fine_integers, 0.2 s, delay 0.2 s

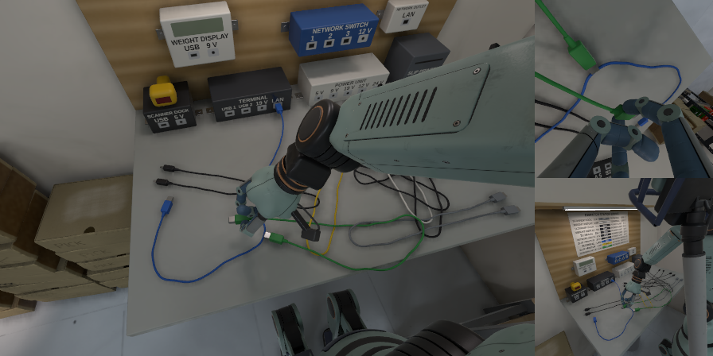R 273 177 910, 8 50 -86, 2 87 50, 20, tips 0 28 101, 9 2 143, -17 1 146. Base. Head -15 56. Camera 55 192 1371, 54 -14 -83, -26 -97 0
27332,17661,91029,555,29650,7936,2038,0,2819,10148,916,199,14259,-1697,92,14590,0,0,0,-2593,9763

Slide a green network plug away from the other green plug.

26904,26332,88942,-1547,29031,8370,583,0,2810,10155,-1191,212,13105,657,-421,13379,12,0,0,-2593,9762
